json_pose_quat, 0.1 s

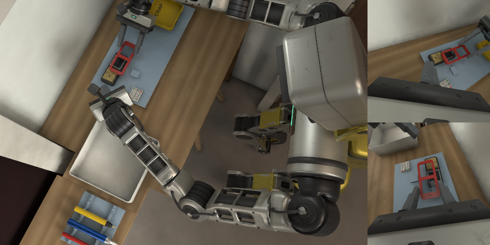R 581 -214 62, 21 70 -68, 96 -29 0, 48. L 617 -52 93, 46 -59 -67, -78 -62 0, 0. Base. Camera 319 264 1168, 4 -23 -97, -99 -16 -1
{"right": {"position": [0.581, -0.214, 0.062], "rotation": [0.236, -0.736, -0.548, -0.321], "gripper": 0.048}, "left": {"position": [0.617, -0.052, 0.093], "rotation": [0.179, 0.822, -0.396, 0.367], "gripper": 0.000}, "base": [0.000, 0.000, 0.000]}

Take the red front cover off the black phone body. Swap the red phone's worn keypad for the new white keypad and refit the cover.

{"right": {"position": [0.542, -0.246, 0.060], "rotation": [0.239, -0.735, -0.548, -0.320], "gripper": 0.038}, "left": {"position": [0.616, -0.040, 0.093], "rotation": [0.180, 0.822, -0.397, 0.367]}}
